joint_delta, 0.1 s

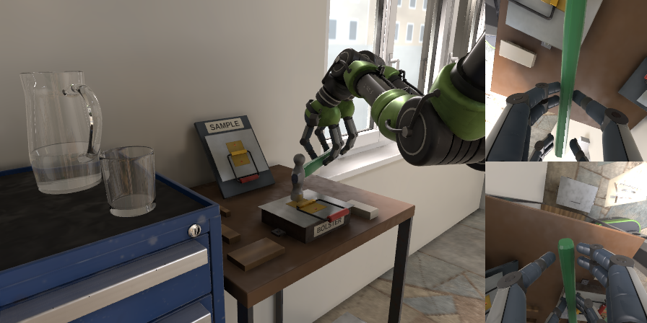R joints 22 3 120 16 -86 164, 488 -349 116, 0 6 -100, -100 1 0, 31, tips 0 -25 145, 12 24 146, -12 24 147. L joints -53 31 79 -29 -83 -131, 490 -235 115, -1 -3 -100, 100 -3 -1, 14, tips 0 16 145, 12 -15 146, -12 -15 146. Torso joints 638. Base. Camera 206 616 360, 50 -82 -28, -85 -52 -2

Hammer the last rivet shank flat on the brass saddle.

R500500500500500500484t500509497i500494498m500493498 L500500500500500500486t500473486i500521490m500521491 B500500500
